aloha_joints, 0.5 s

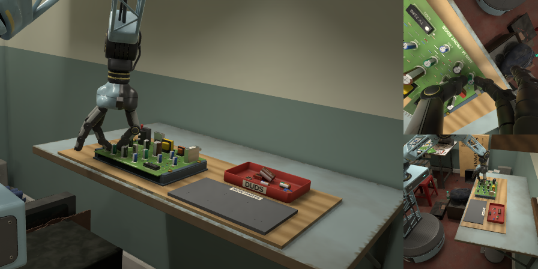R joints -9 50 37 93 -33 50 -87, 652 409 868, -4 2 -100, -83 56 4, 10, tips 0 -18 175, 30 95 176, 0 15 178, -30 95 176. Torso joints 478. Base. Camera -1 -534 1213, 71 66 -26, 69 -72 8
[-0.159, 0.867, 0.642, 1.620, -0.584, 0.875, -1.523, 0.07, 0.000, -0.018, 0.175, 0.030, 0.095, 0.176, 0.000, 0.015, 0.178, -0.030, 0.095, 0.176, 0.478, 0.000, 0.000, 0.000]

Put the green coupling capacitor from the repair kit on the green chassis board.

[-0.166, 0.881, 0.634, 1.620, -0.592, 0.862, -1.517, 0.00, 0.000, 0.004, 0.165, 0.030, 0.095, 0.176, 0.000, -0.018, 0.160, -0.030, 0.095, 0.176, 0.477, 0.000, 0.000, 0.000]
